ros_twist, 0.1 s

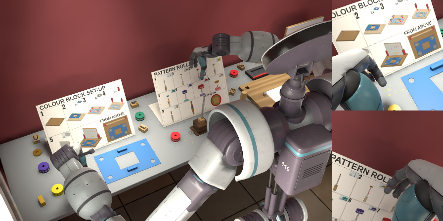R 695 -53 295, 1 10 -99, 100 -6 0, 77, tips 22 8 153, 34 104 155, 9 108 154. L 477 600 125, 0 -28 -96, -100 0 1, 47, tips 22 -9 153, 22 -98 146, 9 -54 93. Base. Camera -611 717 1467, 65 -30 -70, -40 -92 2

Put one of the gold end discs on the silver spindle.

right_twist: {linear: {x: 0.058, y: -0.279, z: -0.010}, angular: {x: 0.17, y: -0.01, z: -0.11}}
right_gripper: {position: 0.072}
right_thumb: {thumb_x: 0.000, thumb_y: 0.028, thumb_z: 0.000}
right_index: {index_x: 0.000, index_y: -0.012, index_z: 0.000}
right_middle: {middle_x: 0.000, middle_y: -0.033, middle_z: 0.000}
left_twist: {linear: {x: 0.007, y: 0.060, z: -0.213}, angular: {x: -0.34, y: 0.01, z: 0.04}}
left_gripper: {position: 0.037}
left_thumb: {thumb_x: 0.005, thumb_y: -0.036, thumb_z: -0.061}
left_index: {index_x: 0.000, index_y: 0.011, index_z: -0.015}
left_middle: {middle_x: 0.000, middle_y: 0.000, middle_z: 0.000}
cmd_vel: {linear: {x: 0.000, y: 0.000}, angular: {z: 0.00}}
